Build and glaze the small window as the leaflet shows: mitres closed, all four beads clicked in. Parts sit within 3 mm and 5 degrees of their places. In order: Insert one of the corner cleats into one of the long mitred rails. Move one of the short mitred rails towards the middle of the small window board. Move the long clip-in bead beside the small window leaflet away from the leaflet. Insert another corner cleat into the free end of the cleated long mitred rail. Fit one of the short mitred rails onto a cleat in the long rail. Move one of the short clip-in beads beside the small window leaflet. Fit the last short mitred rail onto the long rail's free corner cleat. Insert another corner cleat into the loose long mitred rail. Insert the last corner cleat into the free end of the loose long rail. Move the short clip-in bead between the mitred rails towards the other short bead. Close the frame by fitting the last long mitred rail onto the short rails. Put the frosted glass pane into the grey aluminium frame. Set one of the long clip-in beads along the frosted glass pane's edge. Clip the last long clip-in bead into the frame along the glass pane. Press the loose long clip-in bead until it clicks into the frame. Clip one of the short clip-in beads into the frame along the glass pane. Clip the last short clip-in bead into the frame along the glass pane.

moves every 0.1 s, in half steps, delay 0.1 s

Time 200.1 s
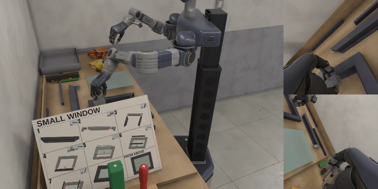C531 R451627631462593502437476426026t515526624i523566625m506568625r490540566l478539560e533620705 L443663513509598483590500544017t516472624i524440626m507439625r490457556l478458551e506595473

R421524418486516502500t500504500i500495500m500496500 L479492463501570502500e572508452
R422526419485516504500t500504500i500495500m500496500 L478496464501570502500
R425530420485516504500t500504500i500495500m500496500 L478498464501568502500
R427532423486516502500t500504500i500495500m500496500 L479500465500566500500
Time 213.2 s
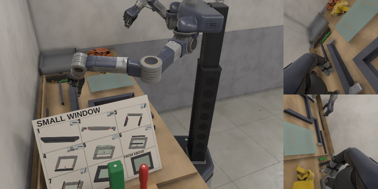C531 R476605658458590509452486413004t515537624i524556625m506557625r490540566l479539560e560608707 L420647506480598498529504404040t515481625i523426626m506426626r490460566l479461559e510601468

L582494567500544506500t500493499i500504499m500504499r500500499e521508488
L592498566500548503500t500499500i500501500m500501500r500501500e525508487
L600502560500550503500e524512488
L602506547501550504500e528516487
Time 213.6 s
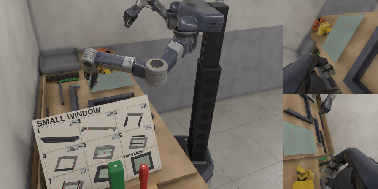C531 R476605658458590509452486413004t515537624i524556625m506557625r490540566l479539560e560608707 L437647520476597503497503400027t515474624i523432625m506432625r490460566l479461559e516603465

L606510536501550504500t500501500e531518487
L610516523500548503500r500499500e540524485
L613522510501548502500e542524485
L612528497503550503500e548522486
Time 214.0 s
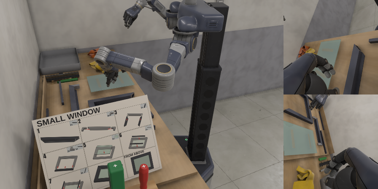C531 R476605658458590509452486413004t515537624i524556625m506557625r490540566l479539560e560608707 L460649529475596512461501408029t515476624i523431626m506431625r490460566l479461559e524607462

L609534484503550503500e552522488
L603540471503550503500e556522489
L598546462503552503500e556522492
L592548451501550502500e555514493
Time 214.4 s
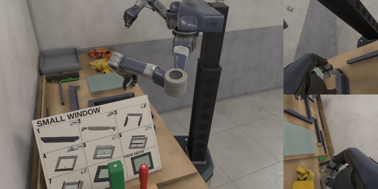C531 R476605658458590509452486413004t515537624i524556625m506557625r490540566l479539560e560608707 L483656527478595522429500429030t515476624i523431626m506431625r490460566l479461559e536612459

L584548448501548502500e553510495
L568540456503538500500e544506497
L548530467502528499500
L526516481500516500500
